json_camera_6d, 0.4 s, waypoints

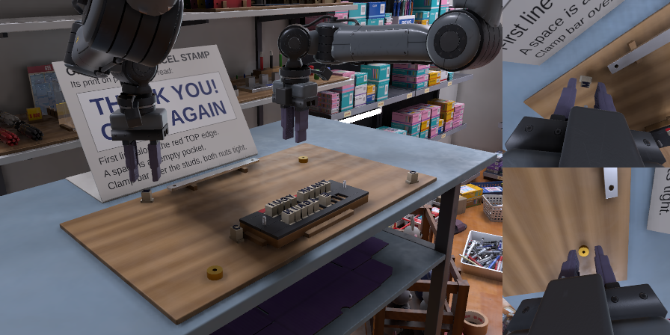R 99 -75 1068, 3 94 35, -68 -24 70, 28. L -204 11 893, 3 94 34, 100 -1 -5, 32. Base. Camera 1177, -3 -94 -34
{"right": {"position": [0.099, -0.075, 1.068], "rotation": [-0.736, 0.251, -0.628, -0.676, -0.239, 0.697], "gripper": 0.028}, "left": {"position": [-0.204, 0.011, 0.893], "rotation": [0.043, -0.345, 0.938, 0.999, -0.009, -0.049], "gripper": 0.032}, "base": [0.000, 0.000, 0.000]}

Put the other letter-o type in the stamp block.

{"right": {"position": [0.099, -0.075, 1.068], "rotation": [-0.737, 0.251, -0.628, -0.676, -0.239, 0.697], "gripper": 0.028}, "left": {"position": [-0.203, 0.045, 0.905], "rotation": [0.042, -0.344, 0.938, 0.999, -0.009, -0.048], "gripper": 0.032}, "base": [0.000, 0.000, 0.000]}
